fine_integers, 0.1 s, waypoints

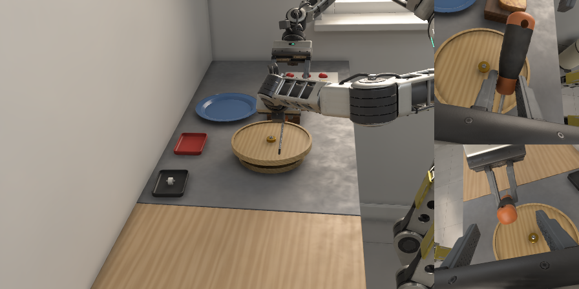R 481 3 1098, 0 82 -57, 100 -1 0, 81. L 482 100 1037, 0 -73 -69, -100 0 0, 27. Base. Camera 299 1350 1686, 25 -83 -50, -97 -25 -7
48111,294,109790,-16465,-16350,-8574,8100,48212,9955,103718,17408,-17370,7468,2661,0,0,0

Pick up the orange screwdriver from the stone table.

48041,237,109774,-16443,-16289,-8594,8100,48109,10024,103648,17349,-17479,7460,0,2,5,3
